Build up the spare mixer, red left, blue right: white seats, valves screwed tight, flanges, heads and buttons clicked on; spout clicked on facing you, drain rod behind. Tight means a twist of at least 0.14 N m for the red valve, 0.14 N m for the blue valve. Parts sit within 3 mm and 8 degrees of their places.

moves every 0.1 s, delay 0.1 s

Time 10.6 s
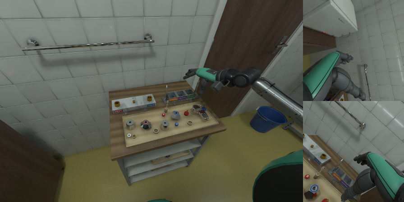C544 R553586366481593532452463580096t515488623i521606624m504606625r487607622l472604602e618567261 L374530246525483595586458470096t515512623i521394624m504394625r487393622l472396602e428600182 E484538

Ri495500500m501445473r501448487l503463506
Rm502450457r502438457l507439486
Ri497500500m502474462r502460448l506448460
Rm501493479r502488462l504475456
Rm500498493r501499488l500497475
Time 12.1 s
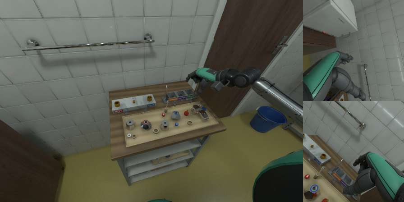C544 R553586366481593532452463580051t515500625i515588626m506544574r490540566l479539559e618567261 L374530246525483595586458470096t515512623i521394624m504394625r487393622l472396602e428600182 E484538

Rt500502500
Rt500503500
Rt500511501i500487501m500500499r500500499l500500499
Rt501528499i502471498m500500497r500500497l500500497
Rt500499499i500503499m500499500r500500499l500499500
Ri499515500m500500501r500500501l500500501
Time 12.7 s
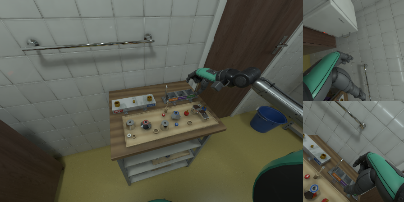C544 R553586366481593532452463580025t516518625i516571625m506544573r490540565l479539558e618567261 L374530246525483595586458470096t515512623i521394624m504394625r487393622l472396602e428600182 E484538

Ri499518500
hold
hold
hold
R506507503498505500500t500501499i500497496
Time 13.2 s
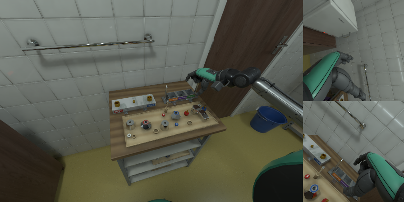C544 R553586366481593532452463580049t515503624i515590625m506544574r490540566l479539560e618567261 L374530246525483595586458470096t515512623i521394624m504394625r487393622l472396602e428600182 E484538

R512514507495510500500t500506494i500491487
R516520509493514499500t500511486i501489483
R518523511493516499500t500511484i501490487
R519524512493517499500t501510489i502490495
R519524512492517499500t501511495i501491499
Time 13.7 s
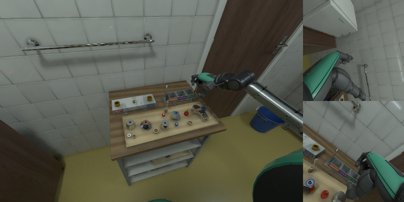C544 R562597370489596525474473593027t516517608i516574608m506544574r490540566l479539560e616569264 L374530246525483595586458470096t515512623i521394624m504394625r487393622l472396602e428600182 E484538

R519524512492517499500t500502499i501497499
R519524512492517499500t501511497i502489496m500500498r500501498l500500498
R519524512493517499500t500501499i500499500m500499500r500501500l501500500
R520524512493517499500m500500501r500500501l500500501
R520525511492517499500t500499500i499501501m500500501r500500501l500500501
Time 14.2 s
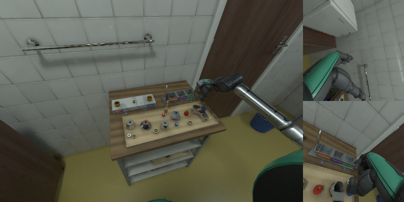C544 R573610376496599512506488599016t517524606i518567607m506543574r490541566l479539559e610575270 L374530246525483595586458470096t515512623i521394624m504394625r487393622l472396602e428600182 E484538

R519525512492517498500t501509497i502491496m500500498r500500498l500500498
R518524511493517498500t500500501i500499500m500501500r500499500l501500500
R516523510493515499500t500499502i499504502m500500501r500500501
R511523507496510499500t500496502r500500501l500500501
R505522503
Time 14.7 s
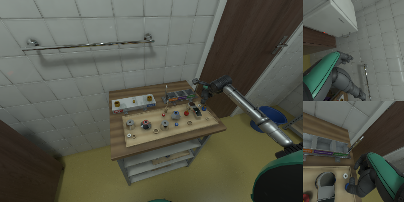C544 R582622381499600500532500595014t517526607i517567607m506544574r490540566l479539559e603579276 L374530246525483595586458470096t515512623i521394624m504394625r487393622l472396602e428600182 E484538

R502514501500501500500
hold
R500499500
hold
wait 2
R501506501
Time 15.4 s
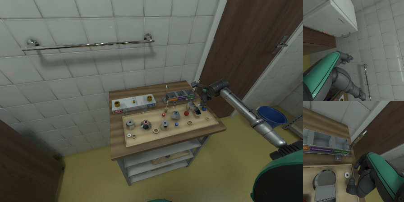C544 R583627382500600500534500594016t517525607i517568608m506543575r490540566l479539560e601581277 L374530246525483595586458470096t515512623i521394624m504394625r487393622l472396602e428600182 E484538

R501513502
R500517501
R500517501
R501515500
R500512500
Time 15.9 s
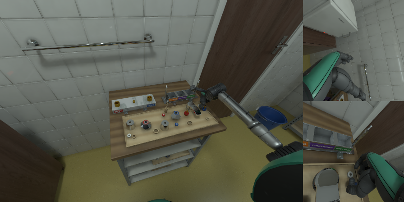C544 R583635382500600500534500594016t517525607i517568608m506543575r490540566l479539560e599583277 L374530246525483595586458470096t515512623i521394624m504394625r487393622l472396602e428600182 E484538

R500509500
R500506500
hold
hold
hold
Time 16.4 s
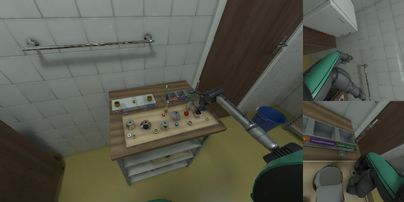C544 R584638382500600500533500594016t517525607i517568608m506543575r490540566l479539560e598584277 L374530246525483595586458470096t515512623i521394624m504394625r487393622l472396602e428600182 E484538

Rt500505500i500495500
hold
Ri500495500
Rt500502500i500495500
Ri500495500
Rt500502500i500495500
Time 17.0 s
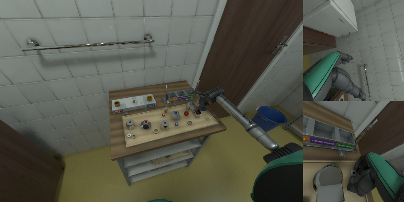C544 R584638382500600500533500594007t517530607i518562608m506543574r490540566l479539560e598584277 L374530246525483595586458470096t515512623i521394624m504394625r487393622l472396602e428600182 E484538

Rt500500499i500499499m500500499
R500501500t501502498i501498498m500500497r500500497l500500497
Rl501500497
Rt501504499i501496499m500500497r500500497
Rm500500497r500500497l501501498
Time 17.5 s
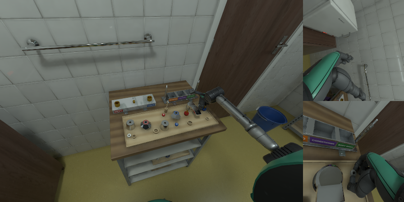C544 R584638382500600500533500594006t518531606i519561607m506543571r490540563l479539557e598584277 L374530246525483595586458470096t515512623i521394624m504394625r487393622l472396602e428600182 E484538

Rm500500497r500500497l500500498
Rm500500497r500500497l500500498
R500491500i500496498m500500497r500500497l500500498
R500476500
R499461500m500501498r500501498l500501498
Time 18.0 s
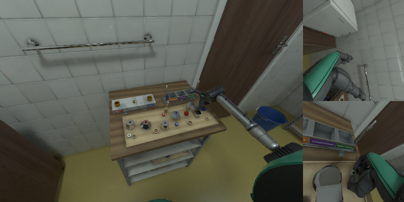C544 R583634382500600500534500594005t518532607i518561608m506543567r490540559l479540554e599583277 L374530246525483595586458470096t515512623i521394624m504394625r487393622l472396602e428600182 E484538

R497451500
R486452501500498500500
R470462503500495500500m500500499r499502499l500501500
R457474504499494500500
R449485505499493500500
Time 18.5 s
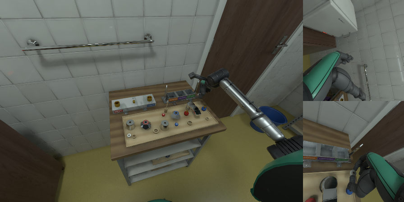C544 R572612383500600500528500596006t518532607i518561608m506544565r490542557l478541552e598579282 L374530246525483595586458470096t515512623i521394624m504394625r487393622l472396602e428600182 E484538

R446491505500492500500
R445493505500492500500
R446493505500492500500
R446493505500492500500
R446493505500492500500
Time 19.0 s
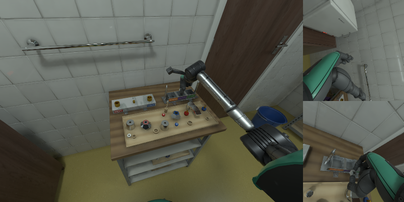C544 R542608386500600500514500599006t518532607i518561608m506544565r490543557l478542552e583582292 L374530246525483595586458470096t515512623i521394624m504394625r487393622l472396602e428600182 E484538

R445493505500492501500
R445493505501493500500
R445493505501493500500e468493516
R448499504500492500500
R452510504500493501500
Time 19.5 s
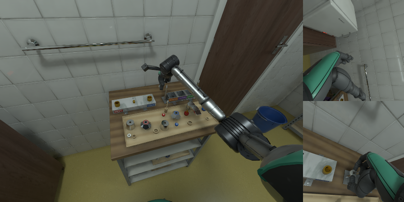C544 R513606389501600500499500600006t518532607i518561608m506544565r490543557l478542552e565579301 L374530246525483595586458470096t515512623i521394624m504394625r487393622l472396602e428600182 E484538

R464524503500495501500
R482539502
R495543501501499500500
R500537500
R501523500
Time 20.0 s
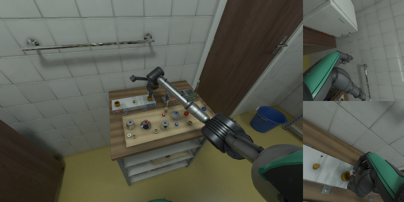C544 R503622390500600500494500600006t518532607i518561608m506544565r490543557l478542552e558581300 L374530246525483595586458470096t515512623i521394624m504394625r487393622l472396602e428600182 E484538

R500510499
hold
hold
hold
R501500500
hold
